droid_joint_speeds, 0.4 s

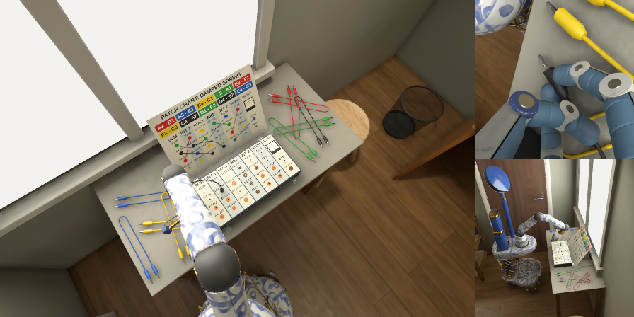R joints 18 40 11 86 -3 94 7, 420 -59 11, -62 16 -77, 75 -17 -64, 17, tips 0 28 102, 11 1 144, -10 0 144. Torso joints 329. Base. Camera 264 -94 995, 30 -22 -93, -58 -82 1

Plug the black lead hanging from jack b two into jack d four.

[0.01, -0.21, 0.01, -0.03, 0.03, 0.18, -0.01, 0.88, 0.000, 0.000, 0.000, 0.000, 0.000, 0.000, 0.000, 0.000, 0.000, 0.001, 0.000, 0.000, 0.000]
